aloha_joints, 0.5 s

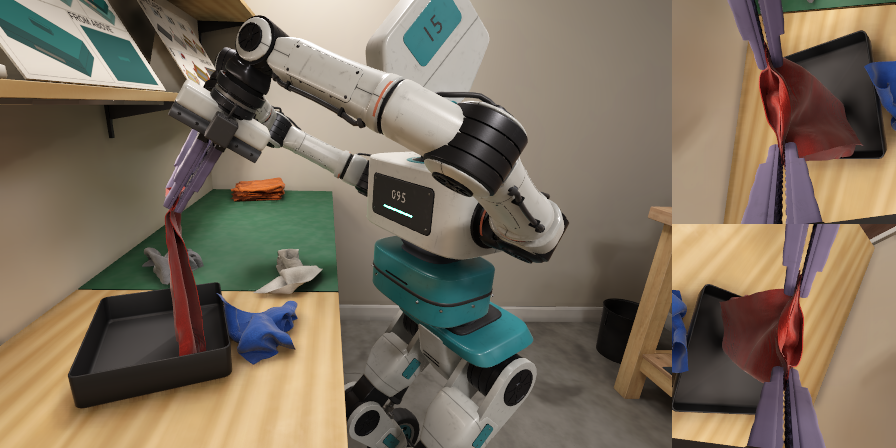R joints 118 32 -81 86 -85 82 -33, 574 -90 299, 52 29 -80, 85 -8 52, 3. L joints 120 19 -86 74 -81 81 -41, 585 18 298, 48 -28 -83, -85 9 -52, 5. Torso joints 222. Base. Camera 631 612 443, -45 -84 -31, -88 47 2
[2.103, 0.334, -1.501, 1.287, -1.417, 1.407, -0.716, 0.04, 2.056, 0.562, -1.415, 1.493, -1.480, 1.440, -0.573, 0.03, 0.222, 0.000, 0.000, 0.000]

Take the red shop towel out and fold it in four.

[2.218, 0.276, -1.460, 1.174, -1.368, 1.536, -0.689, 0.00, 2.144, 0.502, -1.349, 1.335, -1.394, 1.557, -0.685, 0.00, 0.222, 0.000, 0.000, 0.000]
